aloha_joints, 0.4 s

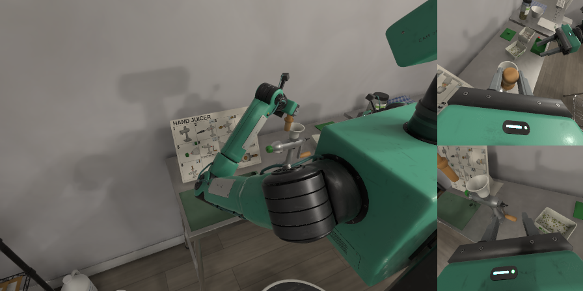R joints 33 96 -55 137 -135 19 38, 477 -333 249, 70 43 -57, 53 -85 1, 52. L joints 49 10 -42 115 -125 81 1, 539 -103 344, 28 -76 -58, -94 -34 -1, 32. Torso joints 767. Base. Camera -125 473 796, 75 -29 -60, -37 -93 -1
[0.850, 0.181, -0.730, 2.002, -2.186, 1.408, 0.015, 0.29, 0.570, 1.683, -0.955, 2.385, -2.359, 0.338, 0.657, 0.47, 0.767, 0.000, 0.000, 0.000]

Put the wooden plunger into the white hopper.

[0.859, 0.167, -0.736, 1.992, -2.189, 1.406, 0.017, 0.18, 0.569, 1.683, -0.955, 2.385, -2.358, 0.336, 0.656, 0.47, 0.767, 0.000, 0.000, 0.000]
